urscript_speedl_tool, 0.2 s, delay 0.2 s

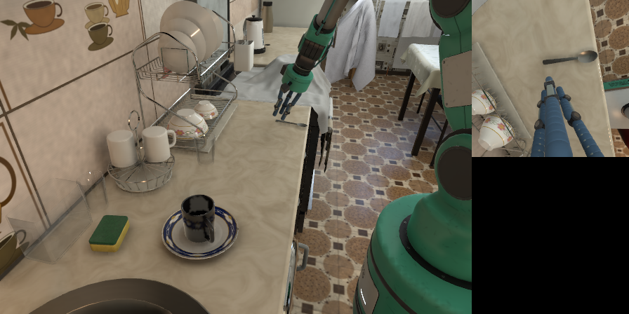R 176 542 1190, -27 93 24, 96 23 17, 26. Camera 607, 0 53 85, 100 0 0

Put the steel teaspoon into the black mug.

speedl(in_tool([0.124, 0.024, 0.047, 0.31, -0.10, 0.98]), a=5)
rq_move(204)
